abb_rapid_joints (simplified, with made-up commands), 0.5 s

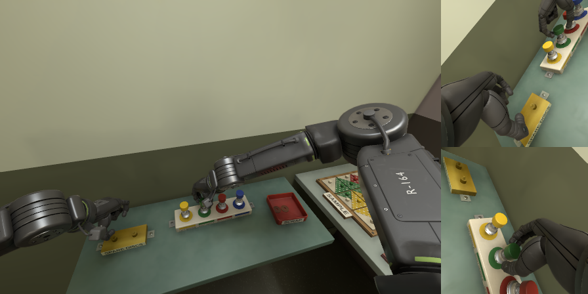R joints 108 34 -126 111 60 -37 61, 515 -71 843, -2 -2 -100, 83 55 -3, 33, tips 12 16 104, 20 61 105, 5 62 105, -8 34 53, -18 33 48. L joints 89 62 -96 128 58 -59 51, 471 167 886, 0 0 -100, -92 40 0, 24, tips 13 -14 91, 14 -65 92, 5 -37 62, -8 -34 55, -18 -32 50. Torso joints 635. Base. Camera 139 -24 1323, 80 -22 -56, -27 -96 0
T_ROB_R: MoveAbsJ [107.8,34.4,-125.7,111.0,59.9,-37.5,61.1], v10, fine, tool0;
T_ROB_R: g_MoveTo 32.5;
T_ROB_R: Set_thumb [12.0,16.5,104.4];
T_ROB_R: Set_index [19.9,61.5,105.1];
T_ROB_R: Set_middle [5.2,61.7,105.4];
T_ROB_R: Set_ring [-8.4,34.1,52.9];
T_ROB_R: Set_little [-18.2,33.0,48.2];
T_ROB_L: MoveAbsJ [89.3,62.5,-95.6,127.7,57.9,-59.0,50.9], v10, fine, tool0;
T_ROB_L: g_MoveTo 23.8;
T_ROB_L: Set_thumb [13.2,-14.1,90.5];
T_ROB_L: Set_index [13.7,-64.5,91.8];
T_ROB_L: Set_middle [5.2,-36.5,62.1];
T_ROB_L: Set_ring [-8.5,-33.9,55.0];
T_ROB_L: Set_little [-18.0,-32.3,49.7];
Set_torso [634.6];
Set_base [0.0,0.0,0.0];

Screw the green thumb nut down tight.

T_ROB_R: MoveAbsJ [92.9,38.7,-106.9,93.7,114.2,-43.4,-39.1], v200, fine, tool0;
T_ROB_R: g_MoveTo 32.2;
T_ROB_R: Set_thumb [12.2,16.6,104.4];
T_ROB_R: Set_index [19.9,60.8,105.5];
T_ROB_R: Set_middle [4.7,61.5,105.3];
T_ROB_R: Set_ring [-8.4,34.2,54.6];
T_ROB_R: Set_little [-18.1,32.3,49.8];
T_ROB_L: MoveAbsJ [89.4,62.5,-95.6,127.7,58.1,-59.1,50.8], v10, fine, tool0;
T_ROB_L: g_MoveTo 24.4;
T_ROB_L: Set_thumb [13.2,-14.1,90.6];
T_ROB_L: Set_index [13.5,-64.8,91.7];
T_ROB_L: Set_middle [5.2,-36.6,62.2];
T_ROB_L: Set_ring [-8.5,-34.1,55.0];
T_ROB_L: Set_little [-17.6,-32.4,49.2];
Set_torso [633.7];
